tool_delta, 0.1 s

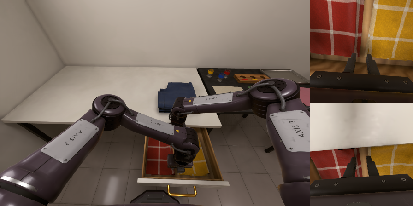R 119 659 340, 0 100 0, 100 0 -3, 26. L 114 658 164, 0 100 0, 100 0 -2, 26. Base. Head 0 46. Camera 1406, 0 72 69, 100 0 0

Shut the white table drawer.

R500501487500500500500 L500501488500500500500 B500500500 E500501
